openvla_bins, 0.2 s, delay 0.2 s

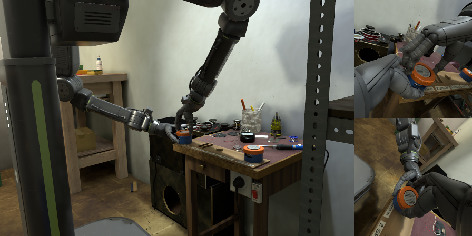R 28 48 1037, 2 98 19, -58 -14 80, 53, tips 12 6 104, 20 72 106, 5 71 105, -8 36 47, -18 35 43. L 26 81 1049, 61 54 -58, -74 15 -65, 32, tips 12 -8 104, 13 -68 105, 5 -38 53, -9 -35 47, -18 -35 43. Base. Camera 858, -4 -98 -19

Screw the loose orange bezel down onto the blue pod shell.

128 129 129 131 190 141 120 128 128 128 128 128 128 128 128 128 128 128 128 128 128 128 128 128 128 128 128 128 54 128 128 128 128 128 128 128 128 128 128 128 128 128 128 128 128 128 128
